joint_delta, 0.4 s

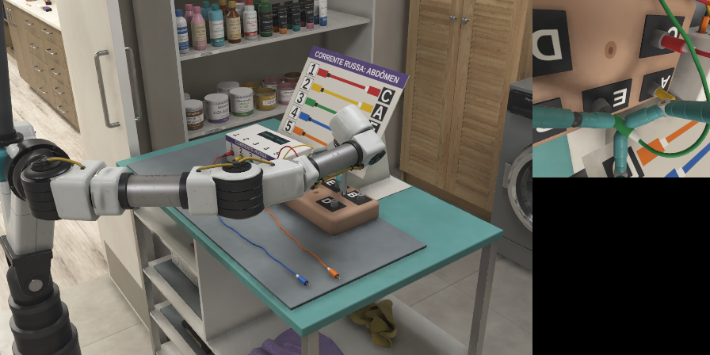R joints 100 46 -96 55 -53 64 121, 797 -229 86, 33 55 -76, 40 65 64, 12, tips 0 -14 165, 10 5 166, -10 5 166. Torso joints 252. Base. Camera -175 -1384 832, 49 75 -44, 83 -56 -4

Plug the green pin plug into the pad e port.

R526473472473471538523488t500507496i488495494m512494494
